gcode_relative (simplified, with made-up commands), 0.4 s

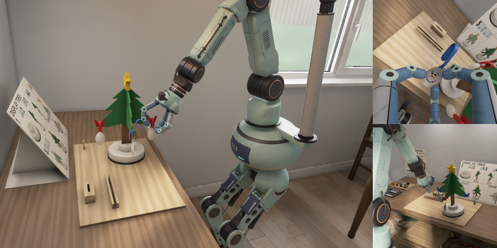R 505 72 968, 57 8 -82, 18 -98 2, 34, tips 0 -26 133, 21 12 132, -21 12 133. Base. Camera 799 916 1372, -42 -82 -39, -90 42 9

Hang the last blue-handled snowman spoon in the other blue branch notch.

G91 G1 X-25.3 Y-73.2 Z45.3 A3.3 B-12.7 C-0.7 S19.1
